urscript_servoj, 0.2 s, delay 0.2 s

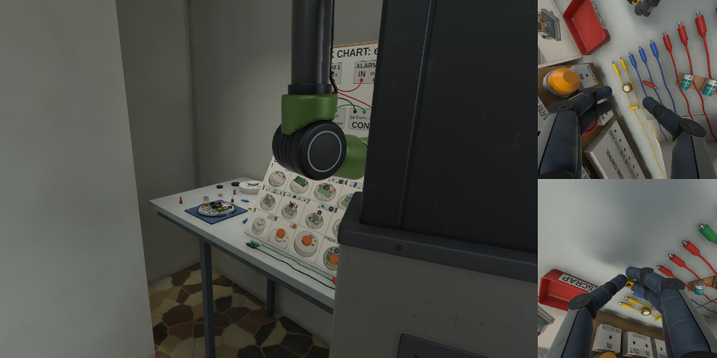R joints -51 -26 100 -40 -91 -47, 270 -130 66, 21 4 -98, -31 95 -3, 0, tips 0 -9 146, 12 6 146, -12 11 147. L joints -40 -6 101 -4 -110 -13, 361 -16 144, 26 -31 -91, -56 72 -41, 41, tips 0 30 146, 12 -29 146, -12 -29 147. Torso joints 823. Base. Camera -422 90 474, 89 37 -27, 39 -92 1
servoj([-0.8926, -0.4509, 1.7473, -0.7040, -1.5831, -0.8239]) # right
rq_move(254) # right
set_thumb([0.000, -0.009, 0.146]) # right
set_index([0.012, 0.006, 0.146]) # right
set_middle([-0.012, 0.011, 0.147]) # right
servoj([-0.6961, -0.1123, 1.7615, -0.0737, -1.9169, -0.2240]) # left
rq_move(171) # left
set_thumb([0.000, 0.030, 0.146]) # left
set_index([0.012, -0.029, 0.146]) # left
set_middle([-0.012, -0.029, 0.147]) # left
set_torso([0.823])
set_base([0.000, 0.000, 0.0000])

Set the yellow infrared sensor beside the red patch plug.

servoj([-0.8996, -0.3822, 1.5537, -0.7164, -1.4675, -0.7662]) # right
rq_move(255) # right
set_thumb([0.000, -0.007, 0.145]) # right
set_index([0.012, 0.007, 0.146]) # right
set_middle([-0.012, 0.007, 0.145]) # right
servoj([-0.7784, 0.1091, 1.4032, -0.4451, -1.9237, -0.7994]) # left
set_middle([-0.012, -0.029, 0.146]) # left
